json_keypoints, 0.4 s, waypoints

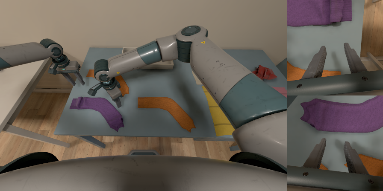R 452 161 909, -1 0 -100, 78 62 -1, 48. L 591 427 909, -1 0 -100, -9 100 0, 48. Base. Head 0 58. Camera 126 3 1510, 53 0 -85, 0 -100 0
{"right": {"points": [452.6, 161.5, 1029.2, 425.1, 140.2, 909.5, 478.2, 182.1, 908.9]}, "left": {"points": [592.0, 427.7, 1029.2, 588.0, 460.9, 909.1, 594.1, 393.7, 909.2]}, "base": [0.0, 0.0, 0.000], "head": [0.000, 1.011]}

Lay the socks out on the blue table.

{"right": {"points": [593.8, 148.7, 992.5, 564.4, 131.2, 872.6, 623.2, 164.7, 872.4]}, "left": {"points": [757.7, 403.8, 991.8, 760.4, 437.6, 871.9, 756.1, 370.2, 871.8]}, "head": [0.002, 1.011]}
